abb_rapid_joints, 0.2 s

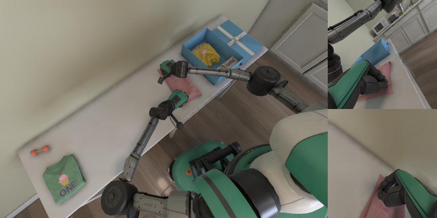R joints 85 2 -83 60 39 -66 56, 656 77 21, 5 -5 -100, 99 14 4, 0, tips 15 43 123, 22 56 125, 4 56 125, -12 51 122, -28 53 109. L joints 59 61 -68 114 100 -30 -39, 467 61 24, 13 -37 -92, -33 86 -39, 0, tips 14 -43 125, 21 -50 126, 4 -49 127, -12 -47 122, -28 -49 109. Torso joints 197. Base. Camera 236 293 759, 30 -15 -94, -42 -91 1
T_ROB_R: MoveAbsJ [84.9,2.5,-83.2,60.5,39.5,-65.6,56.5], vmax, fine, tool0;
T_ROB_R: g_MoveTo 0.0;
T_ROB_R: Set_thumb [15.4,42.7,122.7];
T_ROB_R: Set_index [21.5,56.2,125.1];
T_ROB_R: Set_middle [4.0,56.2,125.3];
T_ROB_R: Set_ring [-12.4,51.4,121.9];
T_ROB_R: Set_little [-27.8,52.9,108.9];
T_ROB_L: MoveAbsJ [59.2,60.8,-68.3,114.1,100.0,-29.9,-39.3], vmax, fine, tool0;
T_ROB_L: g_MoveTo 0.0;
T_ROB_L: Set_thumb [14.2,-42.9,125.4];
T_ROB_L: Set_index [21.5,-50.3,125.6];
T_ROB_L: Set_middle [3.7,-48.7,126.5];
T_ROB_L: Set_ring [-12.5,-47.3,121.8];
T_ROB_L: Set_little [-27.9,-48.9,109.2];
Set_torso [196.7];
Set_base [0.0,0.0,0.0];

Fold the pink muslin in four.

T_ROB_R: MoveAbsJ [84.7,2.1,-83.3,60.1,39.2,-65.4,56.7], vmax, fine, tool0;
T_ROB_R: Set_thumb [16.4,50.8,119.8];
T_ROB_R: Set_index [20.8,48.7,122.2];
T_ROB_R: Set_middle [4.4,52.5,123.7];
T_ROB_R: Set_ring [-12.4,51.6,121.8];
T_ROB_R: Set_little [-27.7,53.7,108.9];
T_ROB_L: MoveAbsJ [58.8,61.0,-68.1,113.9,100.7,-29.9,-40.4], vmax, fine, tool0;
T_ROB_L: g_MoveTo 0.4;
T_ROB_L: Set_thumb [16.3,-59.0,119.9];
T_ROB_L: Set_index [19.6,-40.1,122.1];
T_ROB_L: Set_middle [4.2,-43.5,124.0];
T_ROB_L: Set_ring [-12.5,-48.0,121.7];
T_ROB_L: Set_little [-27.9,-49.5,109.1];
Set_base [0.0,0.1,0.0];
